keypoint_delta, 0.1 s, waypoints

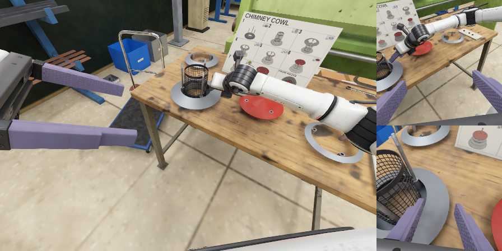R 137 415 561, -6 69 72, 96 23 -14, 60. L -115 178 188, 79 52 31, 41 -8 -91, 128. Base. Camera 476, 0 76 65, 100 0 0

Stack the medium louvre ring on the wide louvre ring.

R566431492513514494518487505 L500500500 B500500500
